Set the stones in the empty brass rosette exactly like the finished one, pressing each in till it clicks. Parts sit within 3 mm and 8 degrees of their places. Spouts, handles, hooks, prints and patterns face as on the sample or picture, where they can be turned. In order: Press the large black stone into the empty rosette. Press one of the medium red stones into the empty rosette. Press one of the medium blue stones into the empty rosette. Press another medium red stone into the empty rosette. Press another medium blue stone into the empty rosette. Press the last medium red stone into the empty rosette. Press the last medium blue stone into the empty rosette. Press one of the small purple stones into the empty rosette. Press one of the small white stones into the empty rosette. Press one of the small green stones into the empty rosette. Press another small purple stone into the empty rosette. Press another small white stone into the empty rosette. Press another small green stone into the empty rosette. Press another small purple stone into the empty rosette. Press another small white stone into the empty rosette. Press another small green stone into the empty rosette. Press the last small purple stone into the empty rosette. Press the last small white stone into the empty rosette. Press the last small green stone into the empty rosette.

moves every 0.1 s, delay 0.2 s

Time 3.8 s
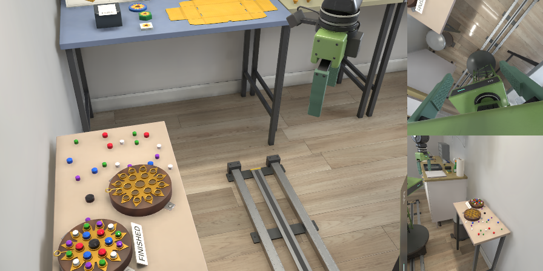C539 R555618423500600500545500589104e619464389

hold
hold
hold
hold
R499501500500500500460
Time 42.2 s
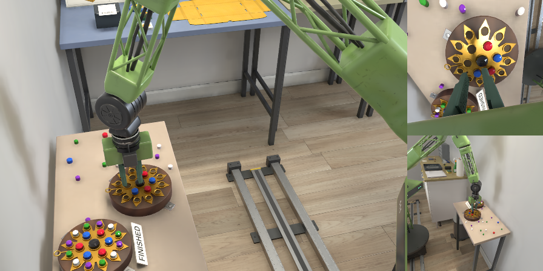C539 R453698447500600500596500529028e504532429

R476508551501486500500
R476511550501486500500
R476512550500486500500
R476512551500486500500
R475512550500485501500
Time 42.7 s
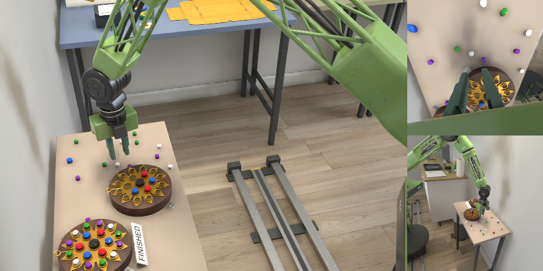C539 R441699473500600500585500553028e502543444

R475512549500485501500
R477512549501486501500
R480511542501486500500
R484509533501486500500
R490507521500488501500
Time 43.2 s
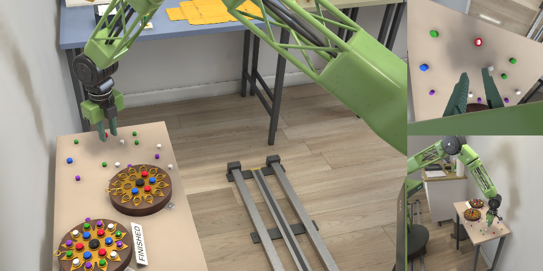C539 R428705500500600500568500574028e498560460

R494505512500490501500
R497503505
hold
hold
hold
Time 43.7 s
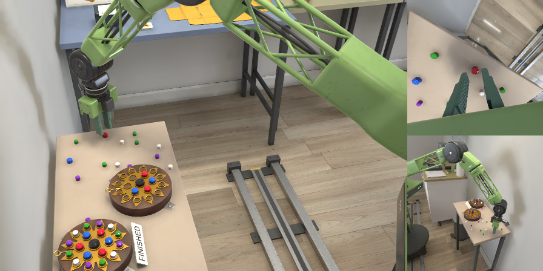C539 R423709511500600500552500586028e496569466

R500508500
R500514500
R500514500
R500507500
hold
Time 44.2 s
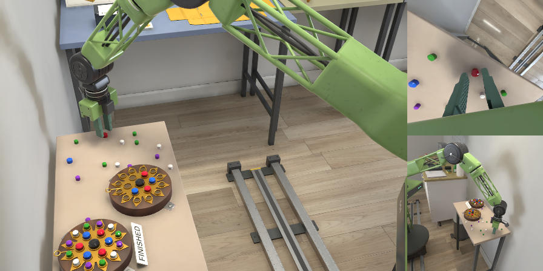C539 R423712511500600500552500585028e496571466

hold
R501500500500500500472
hold
R500500500
hold
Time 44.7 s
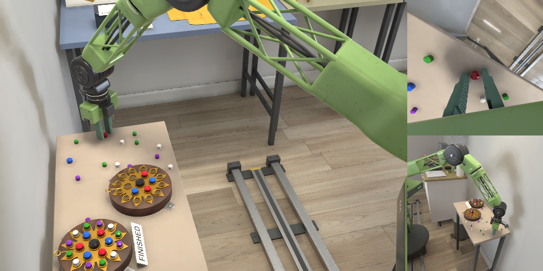C539 R423714511500600500552500585027e495572466

hold
hold
R500499500
R500494499500499500500
R502489496500498500500
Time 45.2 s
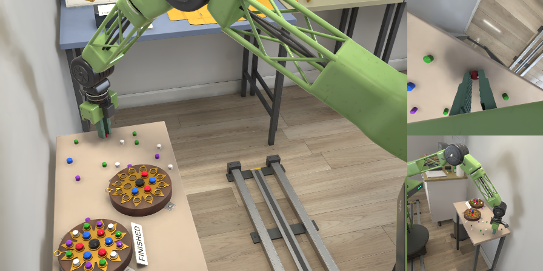C539 R423714511500600500552500585015e495572466

R507486485500498500500
R511485474500497500500
R515485463500497500500
R518487458500497500500
R520488456500497499500
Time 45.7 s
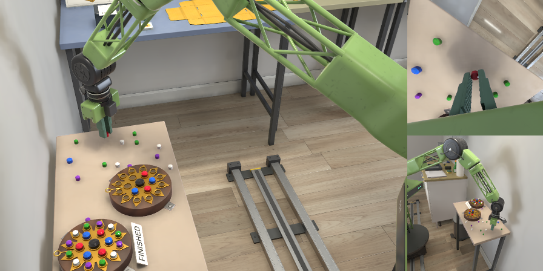C539 R426707503500600500549500587015e497564463

R520488455500497499500
R519489455500497499500
R519490455499497500500
R519490455499497500500
R520491455
